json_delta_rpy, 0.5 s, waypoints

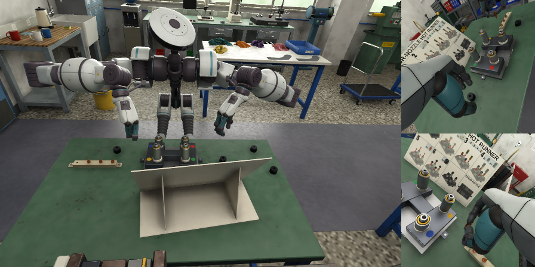R 655 -161 140, 0 0 -100, 96 29 0, 0, tips 24 43 133, 27 71 136, 9 56 80. L 589 236 144, 0 0 -100, -77 64 0, 44, tips 21 -25 153, 34 -90 155, 9 -90 154. Base. Camera 1422 32 717, -81 9 -58, 7 100 6

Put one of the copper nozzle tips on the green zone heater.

{"right": {"position": {"x": 20.0, "y": 166.6, "z": 27.4}, "rotation": {"roll": -0.1, "pitch": 0.1, "yaw": 10.2}, "thumb": {"thumb_x": 0.5, "thumb_y": 3.3, "thumb_z": -1.3}, "index": {"index_x": -0.1, "index_y": -3.2, "index_z": -1.5}, "middle": {"middle_x": 0.0, "middle_y": 0.0, "middle_z": -0.1}}, "left": {"position": {"x": 0.0, "y": 0.1, "z": -0.3}, "rotation": {"roll": -0.1, "pitch": 0.0, "yaw": 0.0}, "thumb": {"thumb_x": 0.1, "thumb_y": 0.2, "thumb_z": 0.0}, "index": {"index_x": 0.0, "index_y": 0.1, "index_z": 0.0}, "middle": {"middle_x": 0.1, "middle_y": -0.2, "middle_z": -0.1}}, "base": {"forward": -0.1, "left": 0.2, "turn_left": 0.0}}
